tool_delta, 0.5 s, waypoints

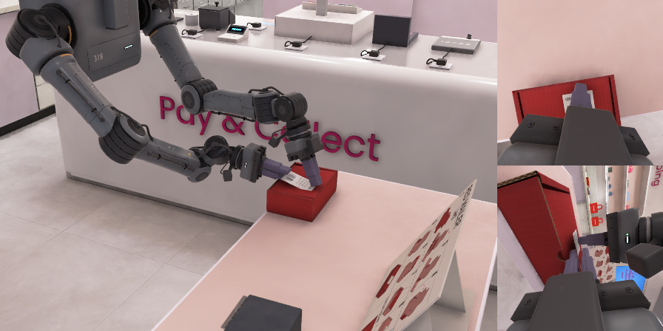R 103 712 1460, 89 14 -43, 12 -99 -6, 10. L 183 713 1418, 33 89 -32, -70 0 -71, 0. Base. Camera 795, 0 43 90, 100 -1 0

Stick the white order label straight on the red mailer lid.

R500462465500499500499 L487503500500500500501 B500500500
